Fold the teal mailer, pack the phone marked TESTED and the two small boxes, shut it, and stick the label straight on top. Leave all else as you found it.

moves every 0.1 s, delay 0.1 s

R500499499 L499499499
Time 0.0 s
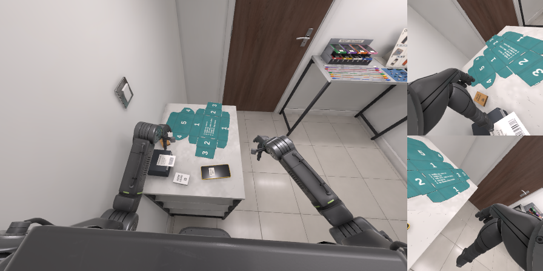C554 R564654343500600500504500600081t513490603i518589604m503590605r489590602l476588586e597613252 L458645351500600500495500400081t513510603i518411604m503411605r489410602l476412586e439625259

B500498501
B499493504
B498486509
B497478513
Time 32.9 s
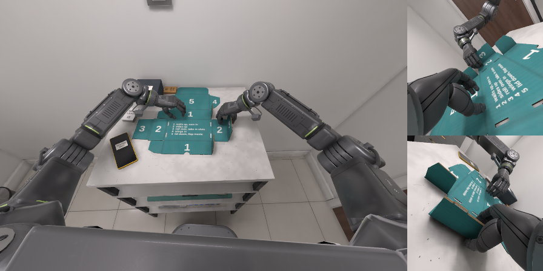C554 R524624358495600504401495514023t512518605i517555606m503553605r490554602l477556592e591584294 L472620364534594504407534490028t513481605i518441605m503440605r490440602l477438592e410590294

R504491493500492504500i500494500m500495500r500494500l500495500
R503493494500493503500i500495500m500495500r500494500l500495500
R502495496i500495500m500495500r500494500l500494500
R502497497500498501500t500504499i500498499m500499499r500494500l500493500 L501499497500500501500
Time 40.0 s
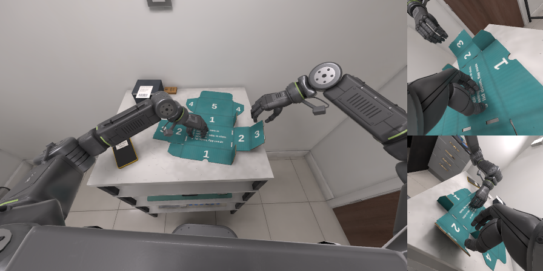C554 R552599342490599504401490506029t512518604i517560605m504559605r490559602l477562592e616569279 L493624342500600507401500490028t513480605i518440605m503440605r490440602l477438592e411589296

R466493507499515508500 L494497503499501497500
R463494509499516508500 L487481509499501493500
R460503518500512501500 L477471517498502488500i500496500
R457514528501507494500 L468467522498504483500t498501500i499502499
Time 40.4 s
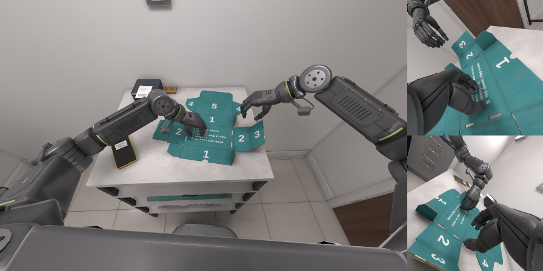C554 R540597344483598504404482523029t512518604i517560605m504559605r490559602l477562592e614570279 L491621342504600506401504491028t516479605i518436606m503440605r490440602l477438592e409589294

R455524536502504488500 L462472527498505481500t497502500i499504499
R456532538502502486500 L461479532498505480500i500504500
R466541531501502488500e458506533 L465492538498504483500i500503500
R479548520501501491500 L472506542498503487500t499501500e516499513
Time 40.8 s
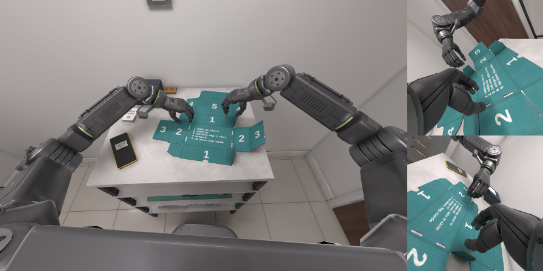C554 R526606356495600506404494527029t512518604i517560605m504559605r490559602l477562592e602572292 L479612352526597502403526496028t514480605i518439606m503440605r490440602l477438592e405587292

R491549509 L481520543e525495521
R498545503 L489528540e531494524
R500536500 L495523528
R501528499
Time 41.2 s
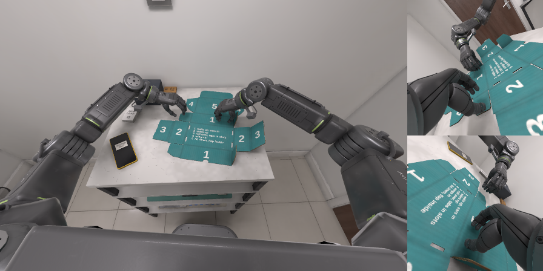C554 R522622359501600506404499528029t512518604i517560605m504559605r490559602l477562592e594577296 L473618367535594500406535497028t513481605i518440605m503440605r490440602l477438592e411586297

R500517498
Rt500501500
Rt501503500i501499500 L501502501500500500500
Rt502508499i501496500m500498500 L501502502
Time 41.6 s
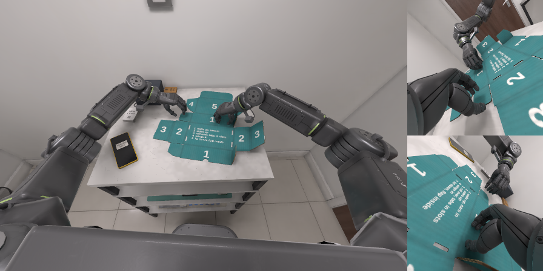C554 R522624361501600508404499528029t511517604i517559605m504559605r490559602l477562592e593579297 L472620370534594501406534497028t513481605i518440605m503440605r490440602l477438592e415586301

R502514499t503514498i501494499m500497499
Rt503517497i500492499m500496499
Rt502516497i500493499m500498499 L502503500
Rt502514498 L504509500
